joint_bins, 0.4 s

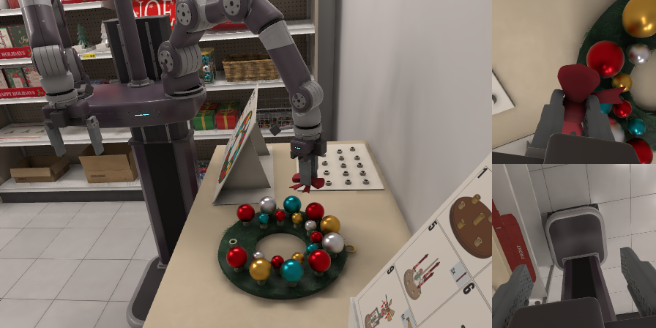R joints -29 5 34 104 0 37 29, 349 -28 261, 0 0 -100, 0 -100 0, 94. L joints 57 38 32 78 -1 29 0, 297 557 129, 1 3 -100, 84 -55 0, 23. Torso joints 819. Base. Camera 1136 501 616, -88 -12 -46, -9 99 -8

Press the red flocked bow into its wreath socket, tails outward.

128 128 128 128 128 128 128 255 99 128 128 128 127 130 99 0 128 128 128 128
